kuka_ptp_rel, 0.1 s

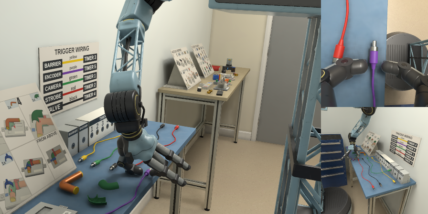R joints 32 101 34 118 60 -76 102, 368 -32 870, -12 -46 -88, -99 3 12, 22, tips 0 -24 158, 30 125 157, 0 22 160, -30 125 156. Torso joints 916. Camera 48 921 1350, 28 -93 -25, -95 -30 6

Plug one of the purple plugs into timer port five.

PTP_REL {A1 0.03, A2 0.02, A3 -0.06, A4 -0.11, A5 -0.03, A6 0.08, A7 -0.08}
